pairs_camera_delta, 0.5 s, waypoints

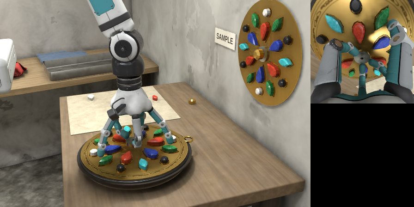R -56 97 842, 4 93 38, -28 -35 89, 35, tips 0 -26 133, 89 -29 145, 14 21 132, -15 21 133, -90 -29 145. Base. Camera 470, -3 -92 -38

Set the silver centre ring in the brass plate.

position x=+0 y=+8 z=+4 grip=-15 thumb thumb_x=+0 thumb_y=+2 thumb_z=-2 index index_x=+0 index_y=+0 index_z=+0 middle middle_x=-1 middle_y=-2 middle_z=-2 ring ring_x=+2 ring_y=-2 ring_z=-2 little little_x=+0 little_y=+0 little_z=+0 | base forward=+0 left=+0 turn_left=+0.0
